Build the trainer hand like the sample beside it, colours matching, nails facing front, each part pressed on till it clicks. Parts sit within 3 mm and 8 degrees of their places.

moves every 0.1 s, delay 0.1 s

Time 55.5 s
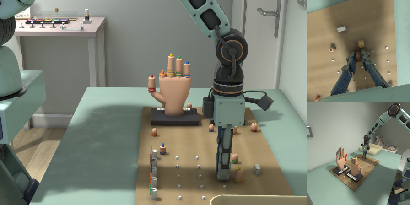C521 R540633481499600500500500400018e482498486

R500493500
R499484501
R495475504
R490469510
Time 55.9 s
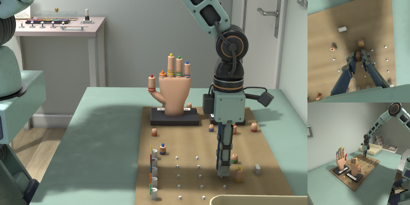C521 R540630481499600500500500400018e480496486

R483465518
R477465525
R474467529
R473469532
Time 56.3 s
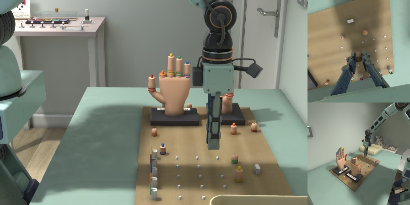C521 R533616488500600500500500400018e470485490

R474472535
R475474536
R476476538
R478476540
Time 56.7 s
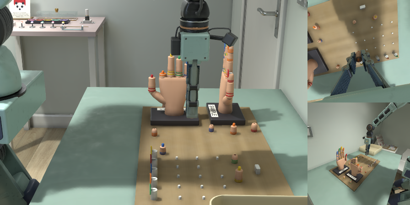C521 R522603503499600500500500400018e456476496

R480478542
R482479544
R485480545
R487481545
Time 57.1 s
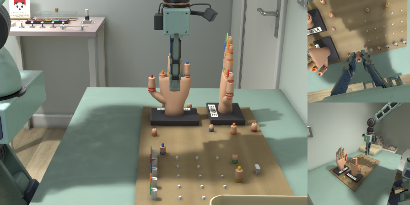C521 R513593522499600499500499400018e446471501

R489483547
R491484549
R494486549
R497488548
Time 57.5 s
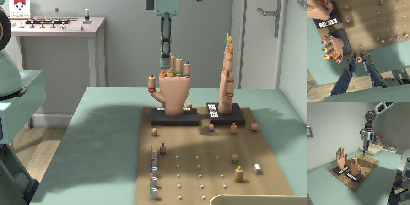C521 R509585542499600499500499400018e443471505

R499493545
R500497539
R500503527
R501507517
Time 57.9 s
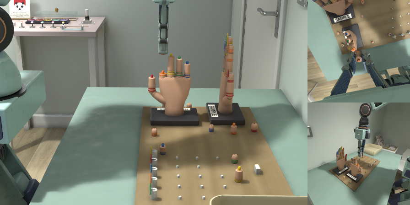C521 R508582561499600499500499400018e447474513

R501506508
hold
hold
R500499499
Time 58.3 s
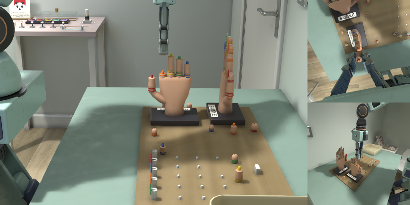C521 R508584566499600499500499400018e449475515

hold
hold
R500512500
R500523500
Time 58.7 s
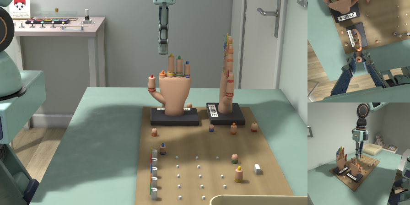C521 R508584566499600500500500400018e448475515

R500524500
R500518500
R500512500
R500509500
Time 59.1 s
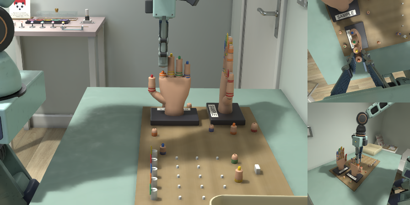C521 R508593566499600499500499400018e452477517

R500508499
R500507500
R500508500
R500510500
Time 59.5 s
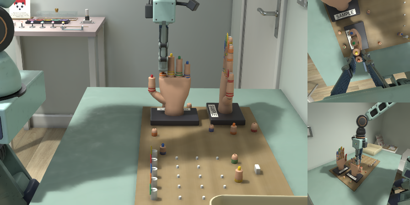C521 R508596566499600500500500400018e453478518

R500514500
R500517500
R500515500
hold
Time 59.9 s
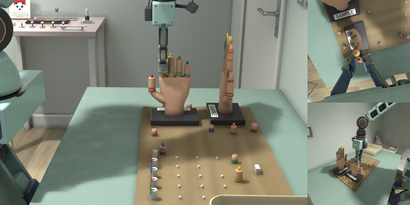C521 R508598566500600500500500400018e454479518

R500511500
R500507500
R500504500
R500501500
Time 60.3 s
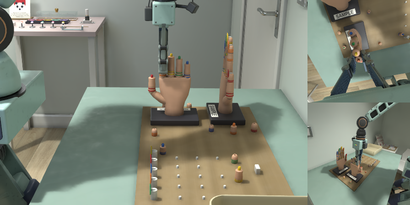C521 R508598566500600500500500400018e453479518

hold
hold
R500500500500500500512
hold
hold
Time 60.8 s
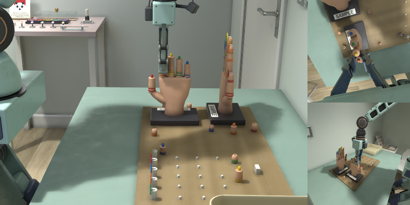C521 R508598566499600500500500400019e453479518

hold
R500499501
R500493500
R500484500
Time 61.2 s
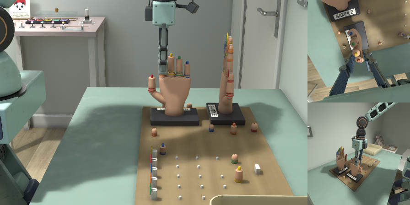C521 R508598566499600500500500400030e453479518

R500473500
R500467499
R500470494
R500478487499499501500
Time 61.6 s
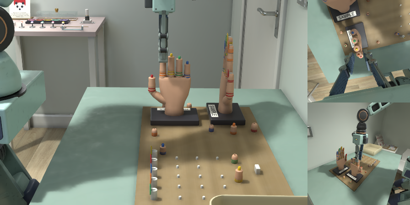C521 R508589566500600500500500400030e449476515

R500494476499498501500
R500509466500497500500
R500520459500496500500
R500527456500496500500
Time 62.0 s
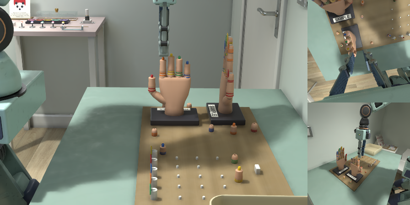C521 R508583558499600499502499400030e446473510

R500532457500496500500
R500533458500496500500
R499534459499496500500
R499536459499497500500
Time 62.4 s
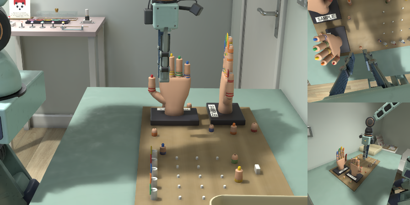C521 R508596537499600500509500400030e447472505

R500537460500497500500
R500537462500497500500
R500534467500497499500
R500531473499497499500
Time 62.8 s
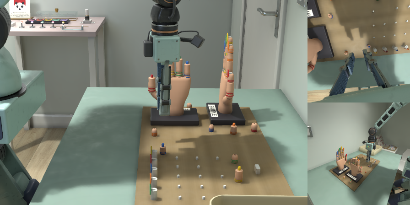C521 R507613520499600500514500401030e454475501

R500524481
R500517489500499500500
R500509495
R500503498
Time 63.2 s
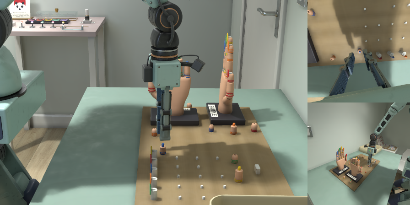C521 R507624511499600500517500401030e462479499

hold
hold
R500507500
R500515500
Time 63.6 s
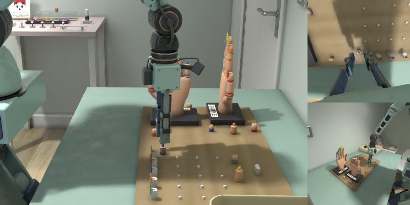C521 R507624511499600500517500401030e462480499

R500518500
R500516500
R500512500
R500508501500500500470
